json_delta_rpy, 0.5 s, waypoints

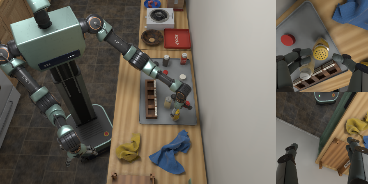R 613 -100 1140, 0 0 -100, 0 100 0, 126, tips 0 -75 146, 12 74 147, -12 74 147. L 544 546 973, -2 -4 -100, 42 -91 3, 50, tips 0 34 130, 12 -32 131, -12 -34 131. Base. Camera 1083 -5 2309, -49 25 -83, 47 89 -1

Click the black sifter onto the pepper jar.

{"right": {"position": {"x": -0.5, "y": 0.3, "z": 0.2}, "rotation": {"roll": 0.1, "pitch": -0.1, "yaw": 0.0}}, "left": {"position": {"x": -75.3, "y": 45.1, "z": 15.0}, "rotation": {"roll": 0.7, "pitch": -0.8, "yaw": -15.2}, "thumb": {"thumb_x": 0.0, "thumb_y": -0.2, "thumb_z": 0.0}, "index": {"index_x": 0.0, "index_y": 0.3, "index_z": 0.0}, "middle": {"middle_x": 0.0, "middle_y": 1.0, "middle_z": -0.4}}, "base": {"forward": -0.1, "left": 0.0, "turn_left": 0.0}}
